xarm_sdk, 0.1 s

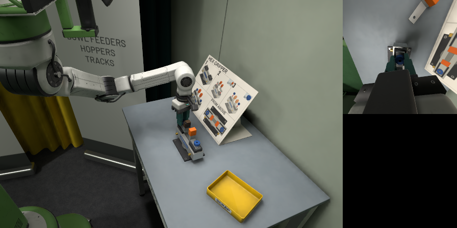R 760 245 108, 0 0 -100, 86 51 0, 25. Base. Camera 613 -541 760, 9 79 -61, 99 -11 1
arm.set_servo_cartesian([760.0, 244.6, 107.7, -179.9, 0.1, 120.9])
arm.set_gripper_position(223)
base.move(0.0, 0.0, 0.0)

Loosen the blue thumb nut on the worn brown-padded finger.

arm.set_servo_cartesian([759.3, 245.0, 107.1, -179.9, 0.0, 140.4])
arm.set_gripper_position(358)
base.move(-0.1, 0.0, 0.0)
